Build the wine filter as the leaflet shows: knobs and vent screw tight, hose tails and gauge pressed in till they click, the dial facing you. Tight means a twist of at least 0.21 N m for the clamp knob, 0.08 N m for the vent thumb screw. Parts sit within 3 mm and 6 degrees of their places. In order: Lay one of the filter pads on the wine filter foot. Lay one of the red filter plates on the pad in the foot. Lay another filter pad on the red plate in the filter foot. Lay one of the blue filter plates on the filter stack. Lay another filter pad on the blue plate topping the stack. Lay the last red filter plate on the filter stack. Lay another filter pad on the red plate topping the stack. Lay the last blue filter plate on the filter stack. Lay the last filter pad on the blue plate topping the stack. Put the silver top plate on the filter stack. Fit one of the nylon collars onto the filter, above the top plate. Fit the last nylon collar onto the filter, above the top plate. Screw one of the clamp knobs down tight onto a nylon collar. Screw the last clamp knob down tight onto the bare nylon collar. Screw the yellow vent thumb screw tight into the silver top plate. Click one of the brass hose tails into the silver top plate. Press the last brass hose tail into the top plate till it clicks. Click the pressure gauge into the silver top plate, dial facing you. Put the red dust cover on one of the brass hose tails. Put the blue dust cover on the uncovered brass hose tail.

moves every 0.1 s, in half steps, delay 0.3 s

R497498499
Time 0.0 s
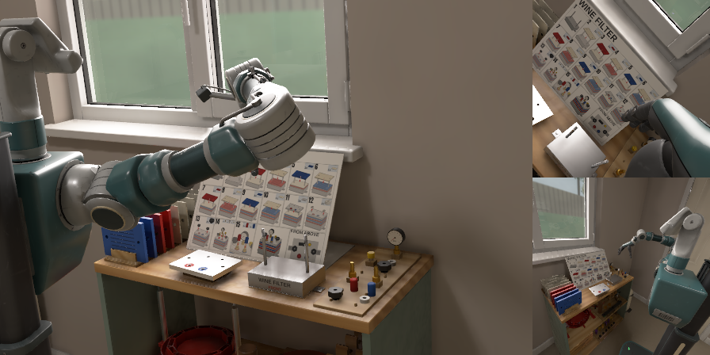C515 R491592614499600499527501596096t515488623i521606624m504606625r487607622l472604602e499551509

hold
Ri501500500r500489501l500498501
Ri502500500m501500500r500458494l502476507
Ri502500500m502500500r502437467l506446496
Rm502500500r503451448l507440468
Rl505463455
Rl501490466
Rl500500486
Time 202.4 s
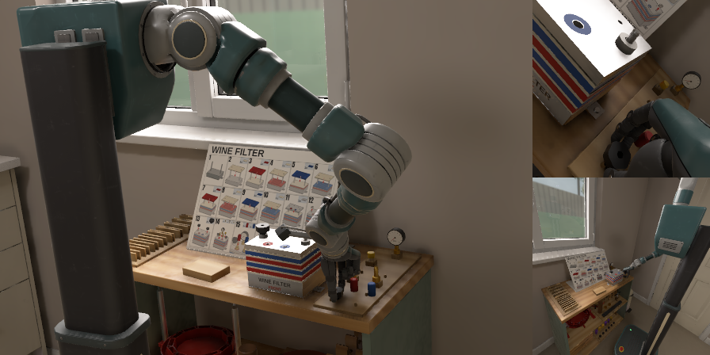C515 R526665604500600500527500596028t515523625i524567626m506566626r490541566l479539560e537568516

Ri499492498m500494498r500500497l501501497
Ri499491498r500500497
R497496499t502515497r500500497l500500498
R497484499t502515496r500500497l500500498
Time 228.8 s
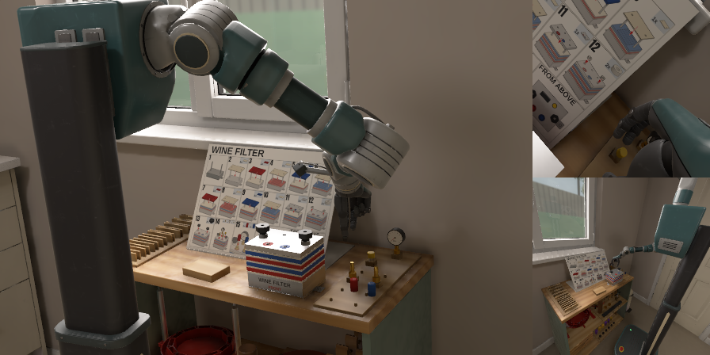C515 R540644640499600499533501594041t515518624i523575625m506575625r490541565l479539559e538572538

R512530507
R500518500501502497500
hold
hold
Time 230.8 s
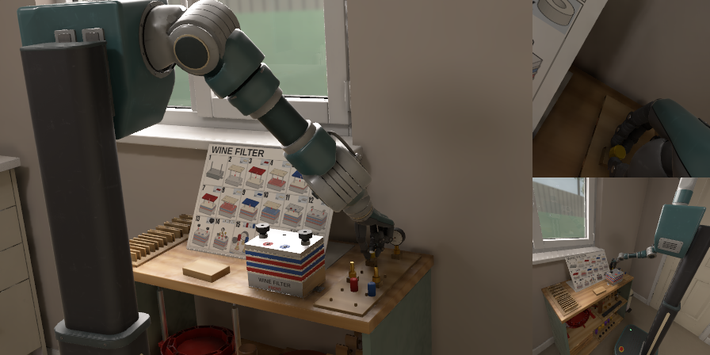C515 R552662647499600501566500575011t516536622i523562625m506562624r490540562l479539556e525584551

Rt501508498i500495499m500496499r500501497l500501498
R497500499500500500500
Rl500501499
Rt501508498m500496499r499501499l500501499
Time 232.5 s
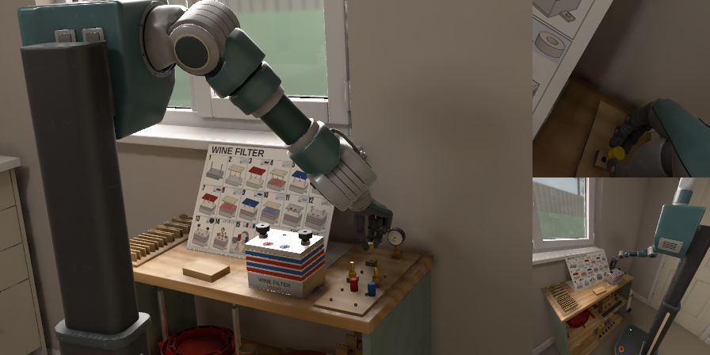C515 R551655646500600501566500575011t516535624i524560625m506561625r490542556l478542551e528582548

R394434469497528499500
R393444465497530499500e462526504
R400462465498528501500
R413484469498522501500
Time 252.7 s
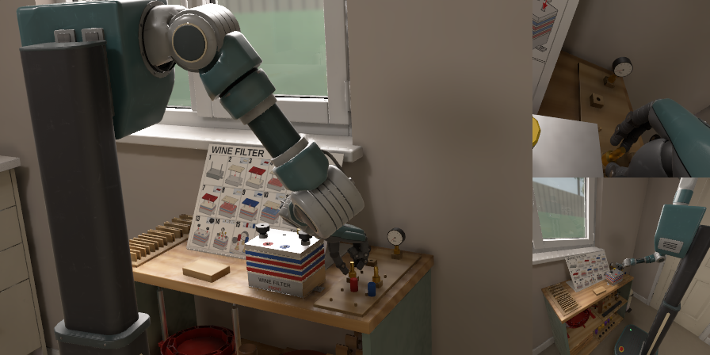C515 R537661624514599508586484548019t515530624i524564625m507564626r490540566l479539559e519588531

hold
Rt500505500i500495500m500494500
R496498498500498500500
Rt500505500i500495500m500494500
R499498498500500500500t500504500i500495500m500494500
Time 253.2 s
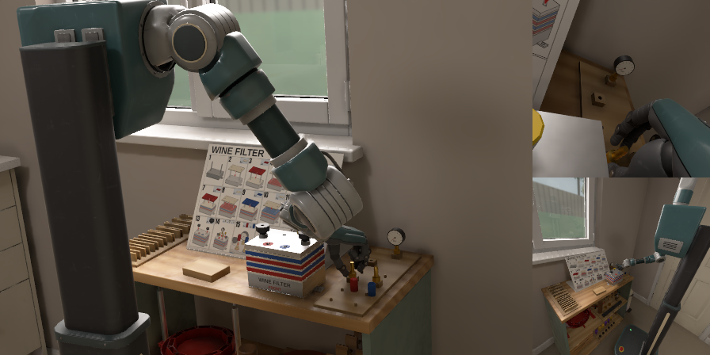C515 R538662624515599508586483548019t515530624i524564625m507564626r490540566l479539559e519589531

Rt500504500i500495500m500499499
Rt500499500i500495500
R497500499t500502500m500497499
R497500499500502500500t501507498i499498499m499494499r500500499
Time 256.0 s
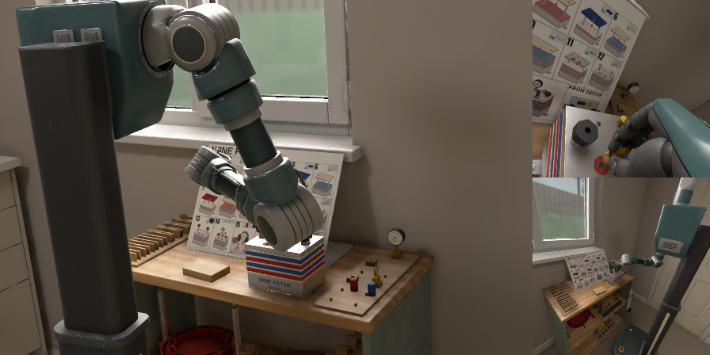C515 R490634627516598508586482547003t515538624i523554625m506557627r490543556l478541551e503597540

R496504501492500498500
R497504502489500498500
R497506502489500498500
R497508499492500498500
R497508499t500511496
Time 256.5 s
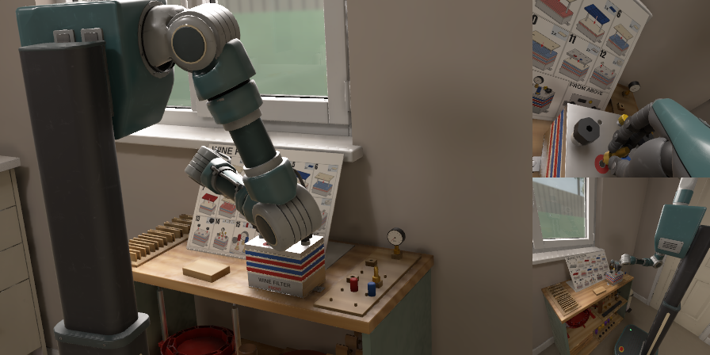C515 R490635627516599505586484548003t515538624i523554625m506557627r490543556l478541551e502598541

R497510499
R497510499
R497510499
R497508499
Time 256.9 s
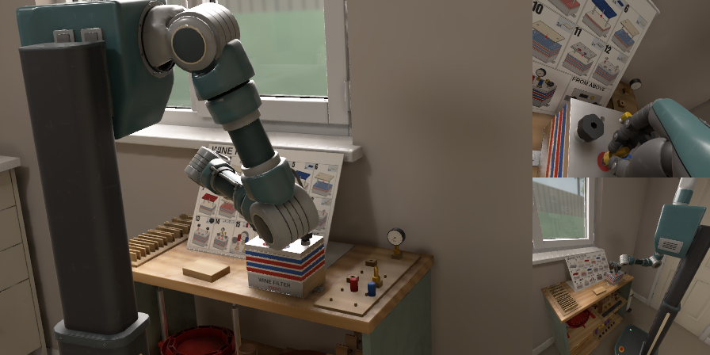C515 R490636627517599500586485549002t514538624i523554625m506557627r490543556l478541551e501598543

hold
R497500499
hold
hold
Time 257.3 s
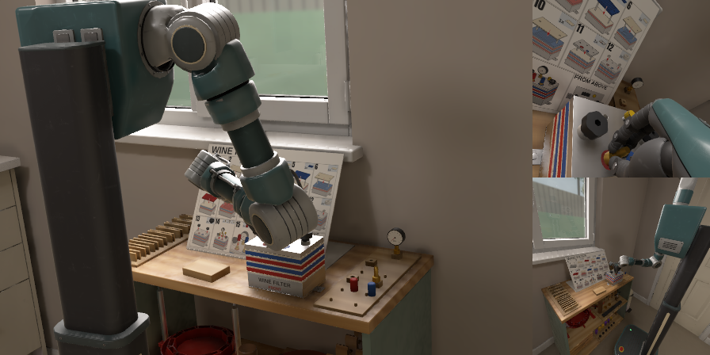C515 R490638627517599500586485549002t514538624i523554625m506557627r490543556l478541551e501598543

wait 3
R499502498
R498506497
R498512497
R498518497
R497522495t502511497
R497528495
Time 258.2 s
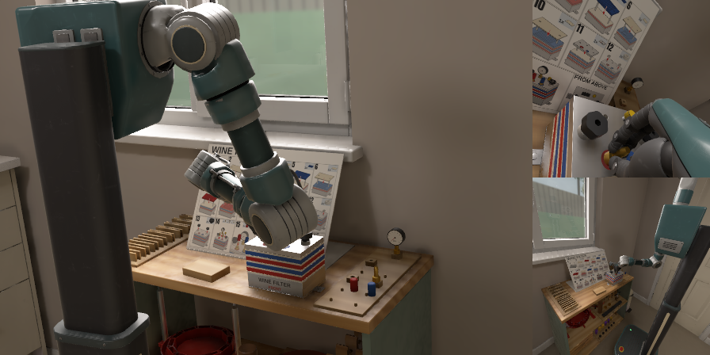C515 R490638627517599500586485549002t514538623i523554625m506557627r490543556l478541551e501598542

hold
hold
R499518498
R502508499
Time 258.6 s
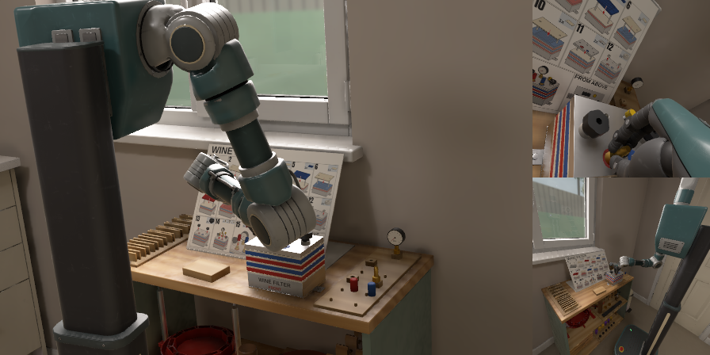C515 R489639627518598501586484548002t514539623i523554625m505558627r490543556l478541551e500598542

R502500499
R502494499
R500494500
hold
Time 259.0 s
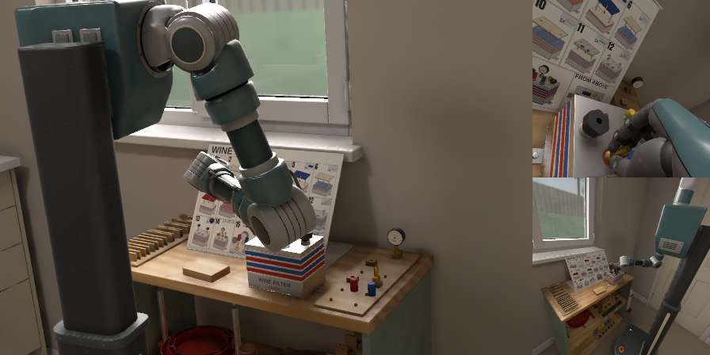C515 R489639627517599500586485549002t514539623i523554625m506558627r490543556l478541551e500598542

hold
Rt501506498i500498499m500496498
R499494498t500501500i500501500m500501500
R499492498t500499500
Rt500499500i500502500m500502500
R497496499t500498499i500502500m500503500
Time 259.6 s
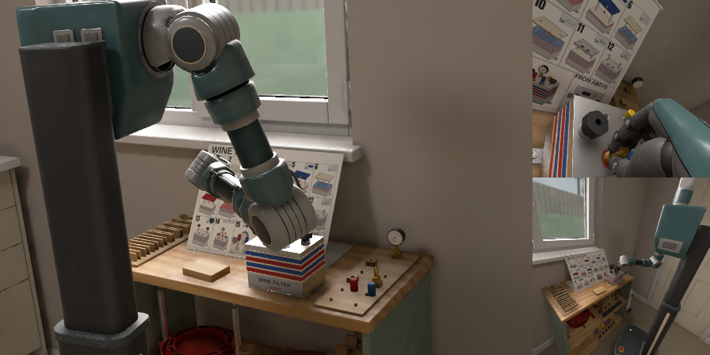C515 R489638627517599500586485549002t514538624i523553625m506557627r490543556l478541551e500598542

R497494499t500498499i500503500m500504500
R499476498t501493499i500507500m500507499r500499504l500500502
R506460494t501495501m500505499l500499503
R541460478503498501500i500505501m500502499r500498507l501498506e544484476
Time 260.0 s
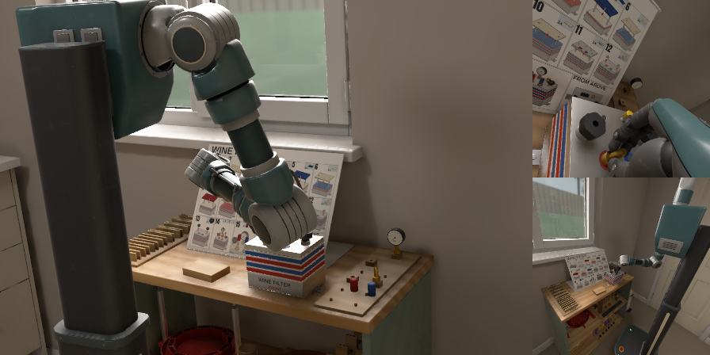C515 R490637627517599500586485549007t514535624i523556625m506559627r490543556l478541551e500598542

R581472459503496501500r500500504l500499503e575468443
R612490452506494501500r500501503e590452422
R624510459506494501500m501499500r500500502l500500502e588440418
R626534473506494501500e575438432
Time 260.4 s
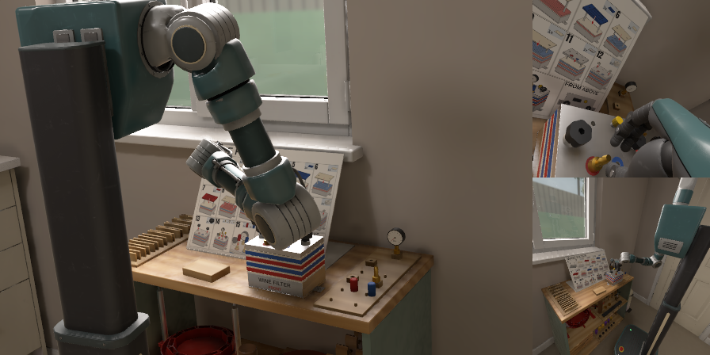C515 R493631626517599501586485549019t515530624i523563625m506565626r490541560l478540554e504597541

R622554485506494501500e560444449
R617568492506496501500r500499501l501500502e543456467
R611572494504496499500e531468482
R599570495503496501500r500499501
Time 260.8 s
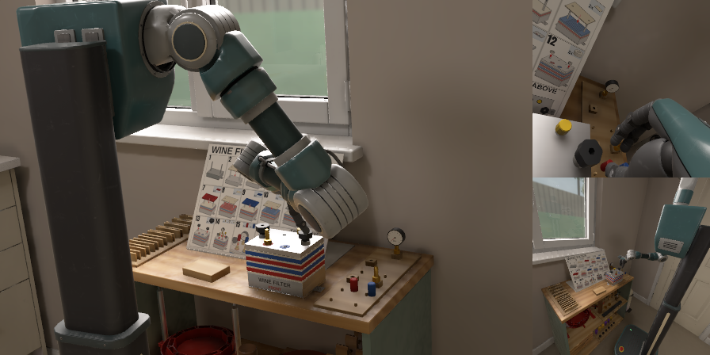C515 R519633618515599505584484552019t515530625i523564626m506564626r490541564l478540557e522585525

R582564494503496501500r500500501
R550550496l500499500
R519538497
R502520499
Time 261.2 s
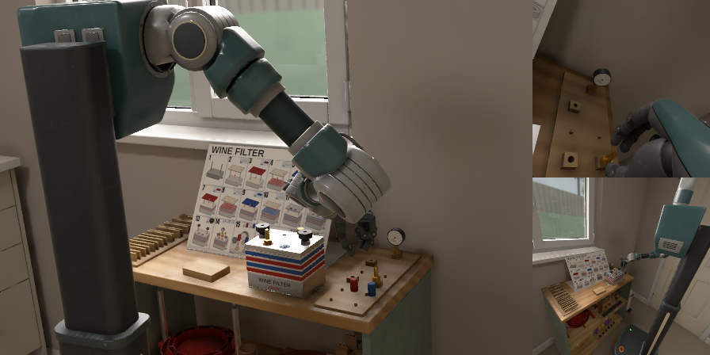C515 R543648617514599508582484554019t515530625i523564626m507564626r490540565l479540559e529578521

hold
R497500499
hold
R497500499
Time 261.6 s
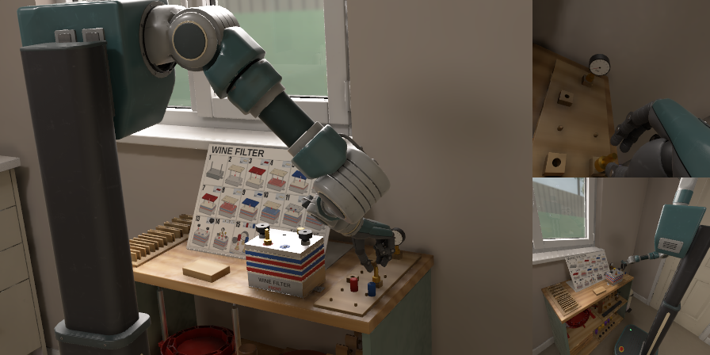C515 R550656616514599509582484555019t515530625i523564626m507564626r490540566l478539559e529579522

R497506499
R497512499
R496516498
R496520498
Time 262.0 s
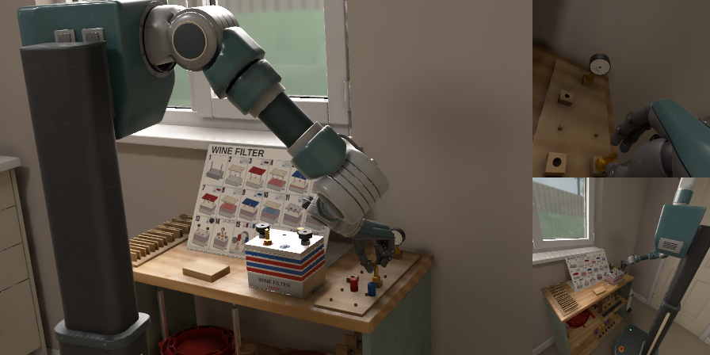C515 R550656616514599509582483555019t515530625i523564626m507564626r490540566l478539559e528579522

R496518498
R497512499
hold
hold
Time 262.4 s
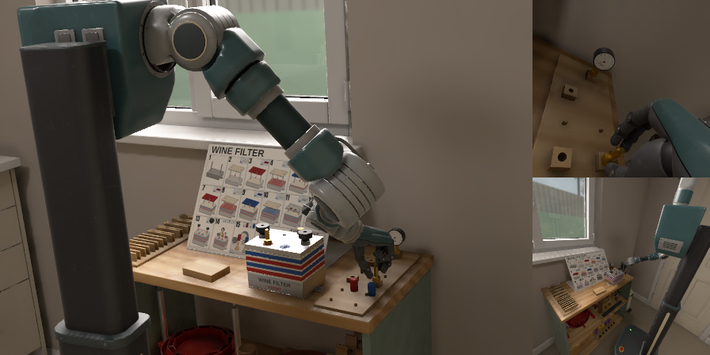C515 R550660616514599509582483555019t515530625i523564626m507564626r490540566l478539559e527581523

hold
R499500498t500506500i500494500m500494500
R499500498500498500500
Rt500506500i500494500m500494500
Rt500506500i500494500m500494500
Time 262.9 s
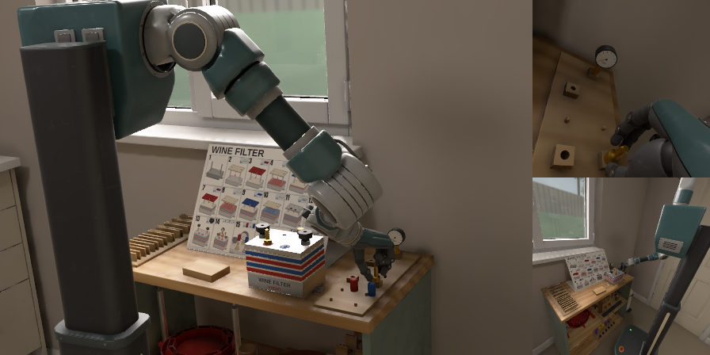C515 R550661616514599509582483555019t515530625i523564626m507563626r490540566l478539559e526582523

Rt500501499i500494499m500499499
Rt500504499i500497499m499497499
Rt501509497i499497498m499495497r500500499l501501499
R497500499502502499500t501513496i499497498m499494497r500500497l501500497
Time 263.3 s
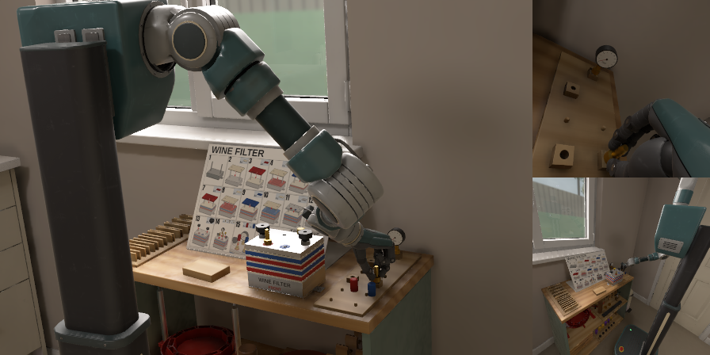C515 R550661616514599509581483556007t515535625i524557626m507558627r490540566l478539559e526581523

Rl501500497
Rt501510497i499496499m500493497r500500497l501500497
Rt501507498m500494498r500500497l501500498
Rt501508498m500493497l500500498
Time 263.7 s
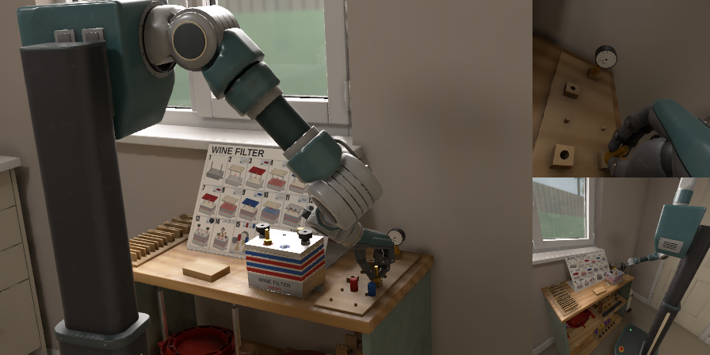C515 R550662616514599510582483555005t515537624i524555625m506558626r490540564l479539557e526582523

R497496499t501509497i499495498r500500497l500500498
R497482499t502511496m500492496l500501498
R496464501r500501497e519482492
R475444502500494500500t501508498i499496499m500493497l500501498
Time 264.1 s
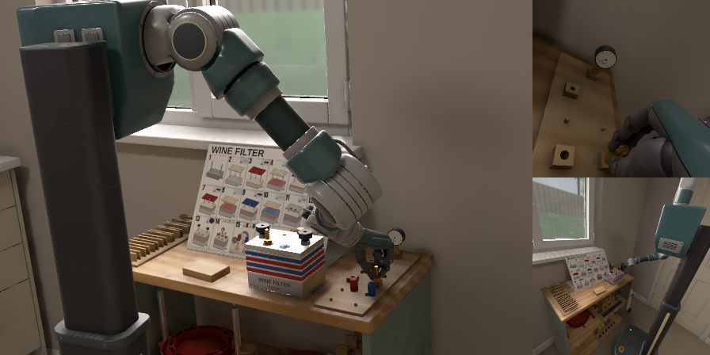C515 R550661616514599510582483555003t515538624i524555625m506558626r490540561l479539555e526582523

R451428501500484500500
R429412501500472500500r500501498l500501499
R416400503500464500500t501510496l500501499
R405398505500458500500t501511496i499495498m499492496r500501499e541446485
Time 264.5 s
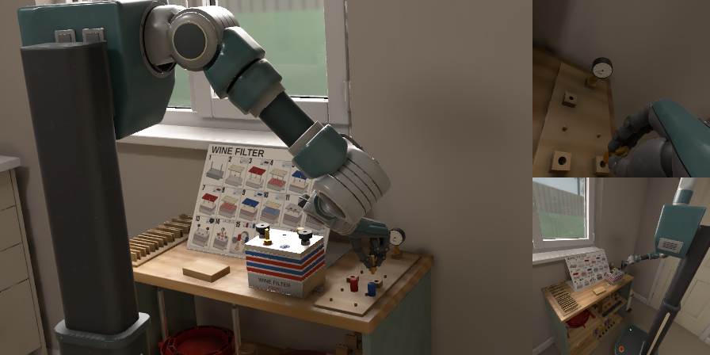C515 R547653617514599510580483557003t515538624i524555625m506558626r490541558l479540552e529579521

R395408507499454498500t501512496i499494498m499491496r499502499e537452495
R382430513500452500500
R375460518500452500500
R385500518500458500500
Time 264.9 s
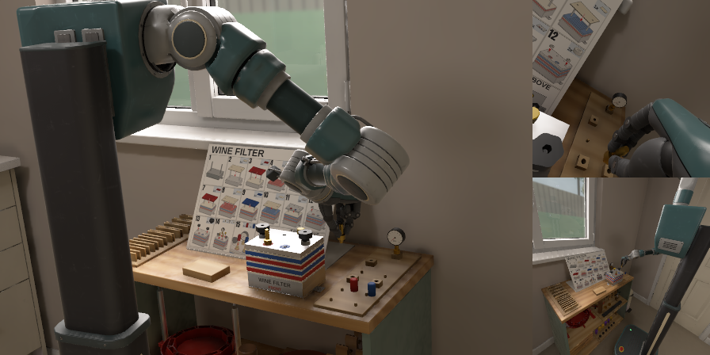C515 R529632617511598514562483577002t515539624i524554625m506558627r490542556l478541551e536570516

R407534515500466500500
R446546509500478500500
R481540503501490502500
R496524501501496502500
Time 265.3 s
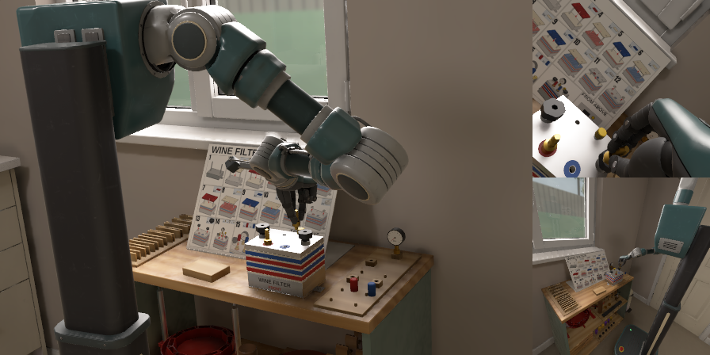C515 R504627620506598516534483592002t515539624i524554625m506558627r490543556l478541551e536570519

R497508499t501508497i499497498m500492496
hold
hold
Ri499496499
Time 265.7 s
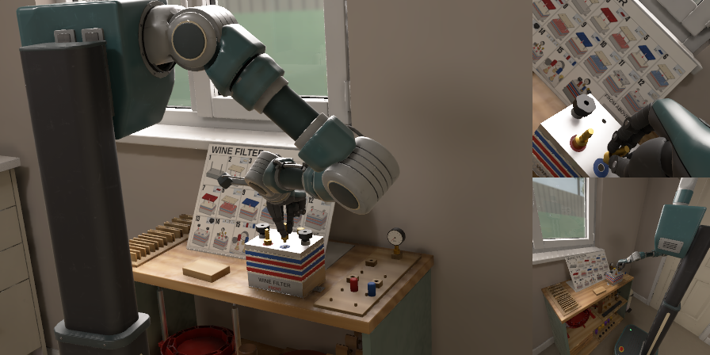C515 R500634621505598517527483595002t515539624i524554625m506558627r490543556l478541551e533575520

R498500497498502497500
R496502493497502495500
R493504493496500493500
R494504494496500491500
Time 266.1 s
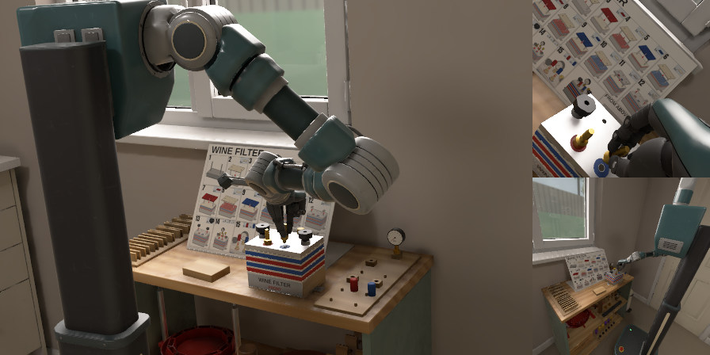C515 R500634621505598517527483595002t515539624i524554625m506558627r490543556l478541551e533575520

R495506496
R496510498
R497510499
R497510499e504498502
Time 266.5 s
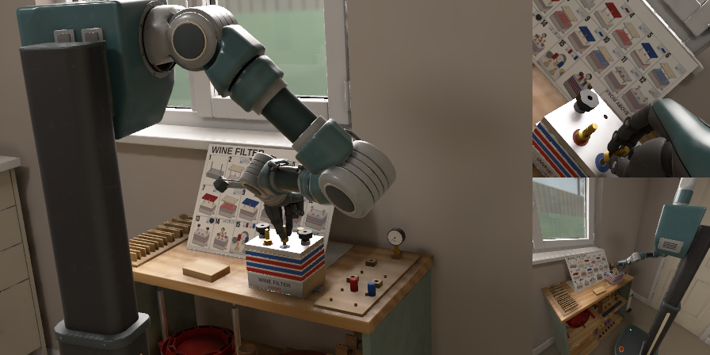C515 R499635620510598514527484595002t515539624i524554625m506558627r490543556l478541551e531576520

R497508499
R497506499
R497504499
hold
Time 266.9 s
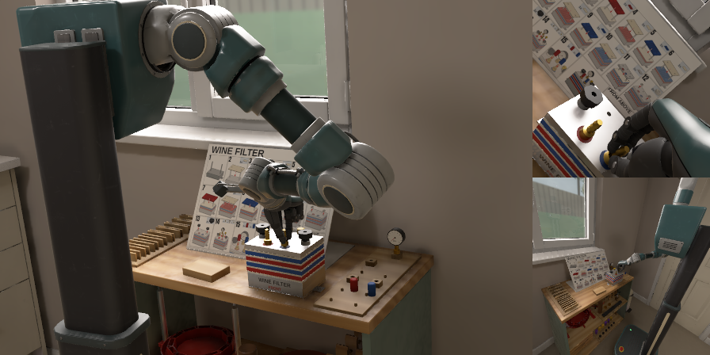C515 R499638620510598514527484595002t515539624i524554625m506558627r490543556l478541551e531577520

hold
R499502498
R499506498
R498512497
R498518497t502510497m500491496
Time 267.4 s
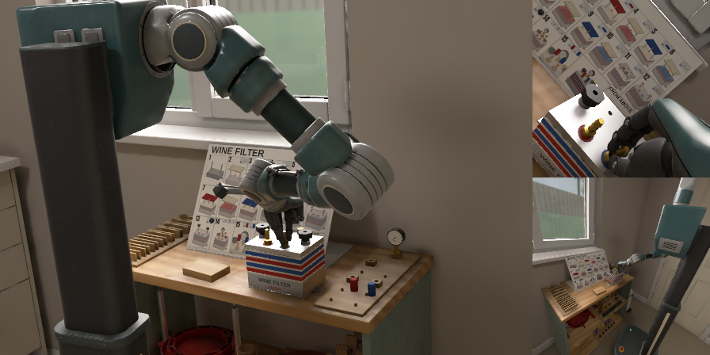C515 R499638620510598514527484595002t515538624i524553625m506558627r490543556l478541551e531577521

R499524496t502512496i498495498
R499528496
R499530496
R498526497
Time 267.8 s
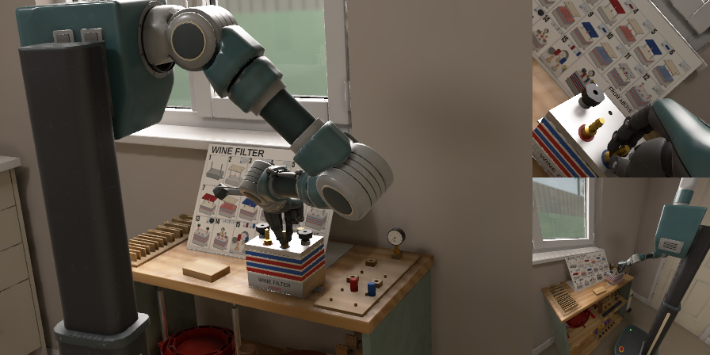C515 R499639620511598515527483595002t514539624i524553625m506558626r490543556l478541551e530577520

R499518498
R499510498
R497502499
R498496501
